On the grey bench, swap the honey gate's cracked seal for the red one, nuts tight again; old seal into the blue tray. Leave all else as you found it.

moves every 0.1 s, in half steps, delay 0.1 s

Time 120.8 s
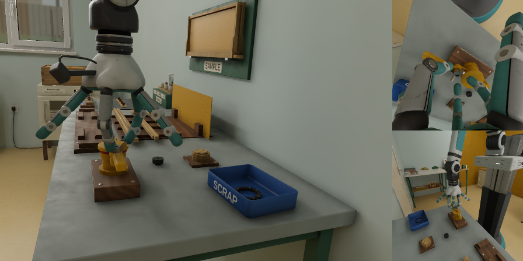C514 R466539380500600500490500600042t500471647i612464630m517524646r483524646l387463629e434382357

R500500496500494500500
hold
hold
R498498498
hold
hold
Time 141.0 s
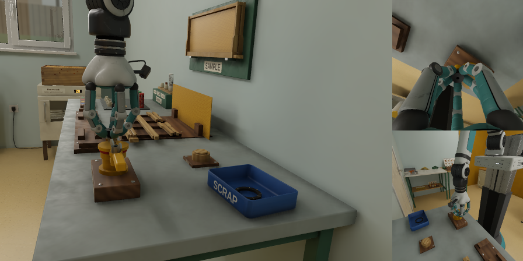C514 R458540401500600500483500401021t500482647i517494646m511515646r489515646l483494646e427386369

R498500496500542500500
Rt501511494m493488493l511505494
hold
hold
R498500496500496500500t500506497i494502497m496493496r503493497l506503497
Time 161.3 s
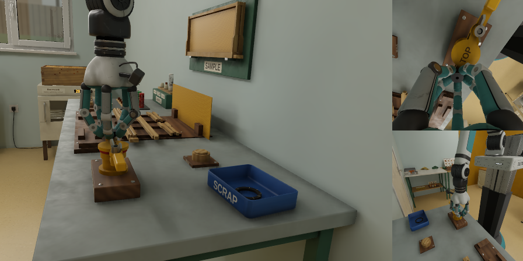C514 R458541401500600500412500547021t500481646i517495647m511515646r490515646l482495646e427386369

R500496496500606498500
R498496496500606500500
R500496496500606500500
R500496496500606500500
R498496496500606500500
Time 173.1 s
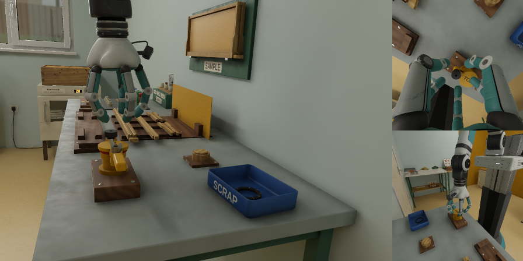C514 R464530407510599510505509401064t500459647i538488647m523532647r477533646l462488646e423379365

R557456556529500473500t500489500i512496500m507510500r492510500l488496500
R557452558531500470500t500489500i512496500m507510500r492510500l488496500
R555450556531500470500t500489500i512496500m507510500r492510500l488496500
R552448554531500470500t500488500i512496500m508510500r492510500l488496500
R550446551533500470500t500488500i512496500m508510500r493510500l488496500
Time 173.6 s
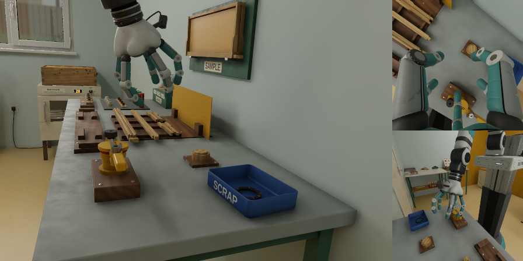C514 R481515426538584539512537408103t500440647i557481647m535548647r465548647l443482647e421376363

R548444547533500470500t500488500i511496500m507510500r493510500l489496500
R543444541529500471500t500489500i511496500m507510500r493510500l489496500
R538444536527500473500t500489500i511497500m507510500r493510500l489496500
R529450529524500477500t500489500i512497500m507510500r493509500l488496500
R520460520518500484500t500489500i512497500m507510500r493509500l488496500
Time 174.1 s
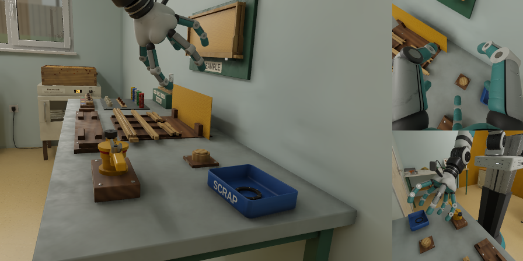C514 R492502436554562556523553418136t500424647i572477647m544561647r456561647l428477647e421375362

R509478509511500491500t500487500i511496500m507510500r493509500l489496500
R502492500t500489500i510496500m506509500r494509500l490497500
hold
Rt500498500i503499500m502502500
hold
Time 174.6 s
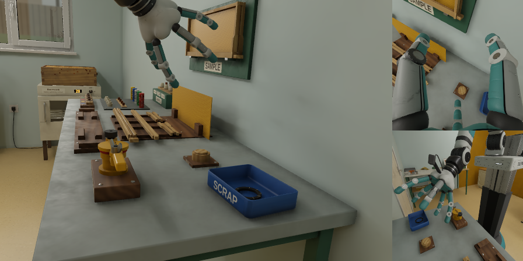C514 R493499438557558559525556421158t500409647i586472647m553573647r447573647l414472647e421375363

hold
hold
hold
hold
hold
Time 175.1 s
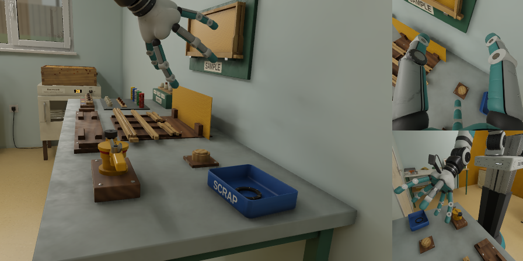C514 R493499438557558559525556421158t500410647i586472647m553573647r447573647l414472647e421375363

hold
hold
hold
hold
hold
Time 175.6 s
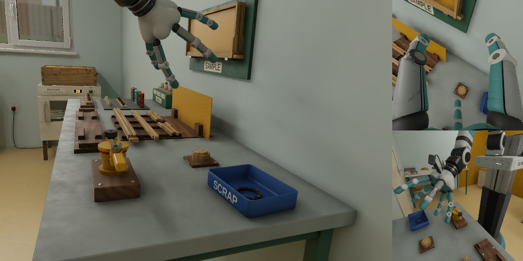C514 R493499438557558559525556421158t500410647i586472647m553573647r447573647l414472647e421375363

done
